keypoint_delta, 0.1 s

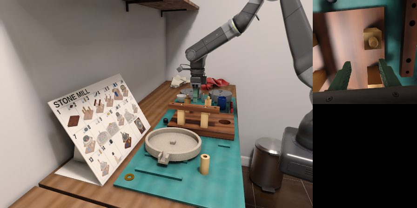R 192 328 948, 0 100 0, 32 0 95, 50. Camera 1258, -1 35 94, 100 2 0

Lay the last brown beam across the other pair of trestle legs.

R511524541499500501499499501
